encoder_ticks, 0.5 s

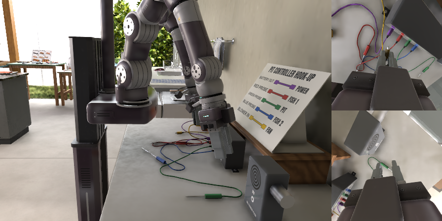R joints 49 15 20 118 12 9 -18, 319 -476 173, 23 -21 -95, -68 -73 0, 30. L joints -44 9 43 101 -4 16 69, 328 -63 126, 15 -12 -98, 36 -92 16, 11. Torso joints 781. Base. Camera 122 -1072 444, 6 96 -26, 100 -6 3
2606,2216,2271,3391,2188,2155,1845,30,1550,2149,2537,3202,2004,2226,2835,11,781,0,0,2048

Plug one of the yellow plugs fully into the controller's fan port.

2605,2215,2271,3393,2189,2155,1845,30,1414,2346,2498,2964,1786,2343,2951,0,781,0,0,2048
